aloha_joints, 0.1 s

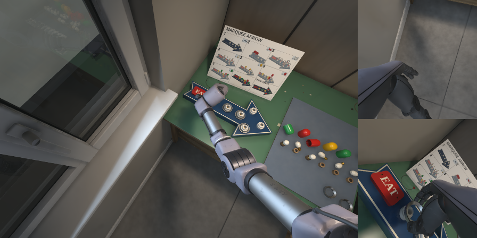R joints 26 -1 46 -38 -51 49, 594 -336 895, -10 -17 -98, 84 -55 0, 48, tips 15 14 124, 23 77 126, 5 77 126, -12 43 56, -28 40 50. L joints -34 0 51 6 -32 0, -166 256 660, -79 -9 -61, -61 -3 79, 96, tips 15 12 123, 26 -105 124, 5 -106 125, -16 -106 122, -40 -102 103. Torso joints 646. Base. Camera 214 -15 1734, 35 -10 -93, -27 -96 0
[-0.602, 0.001, 0.885, 0.107, -0.554, -0.006, 1.00, 0.015, 0.012, 0.123, 0.026, -0.105, 0.124, 0.005, -0.106, 0.125, -0.016, -0.106, 0.122, -0.040, -0.102, 0.103, 0.461, -0.025, 0.807, -0.671, -0.896, 0.852, 0.50, 0.015, 0.014, 0.124, 0.023, 0.077, 0.126, 0.005, 0.077, 0.126, -0.012, 0.043, 0.056, -0.028, 0.040, 0.050, 0.646, 0.000, 0.000, 0.000]

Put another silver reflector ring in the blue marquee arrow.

[-0.602, 0.001, 0.885, 0.106, -0.554, -0.006, 1.00, 0.015, 0.012, 0.123, 0.026, -0.105, 0.124, 0.005, -0.106, 0.125, -0.016, -0.106, 0.122, -0.040, -0.102, 0.103, 0.488, -0.022, 0.748, -0.680, -0.865, 0.867, 0.34, 0.017, 0.042, 0.118, 0.022, 0.064, 0.123, 0.005, 0.063, 0.122, -0.012, 0.043, 0.056, -0.028, 0.040, 0.050, 0.646, 0.000, 0.000, 0.000]
